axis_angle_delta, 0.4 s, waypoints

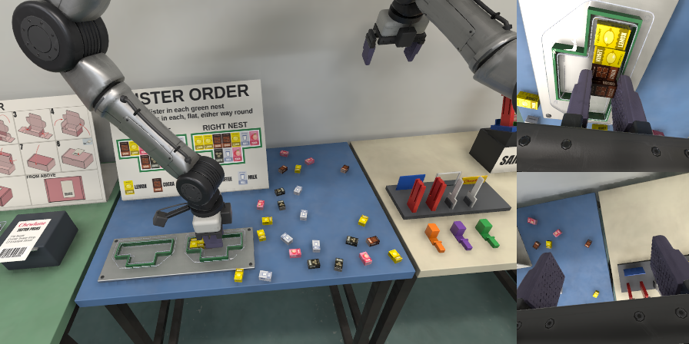R 269 -135 324, 37 0 -93, 0 -100 0, 94. L -11 318 33, 0 0 -100, 100 0 0, 25. Base. Camera -456 207 576, 78 0 -63, -6 -100 -6

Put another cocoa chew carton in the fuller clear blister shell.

right position: 0.0 0.0 0.0
left position: 0.0 0.1 0.0; rotation: -0.07 -0.02 1.00 0.4; gripper: 3.5
base: 0.0 0.0 0.0
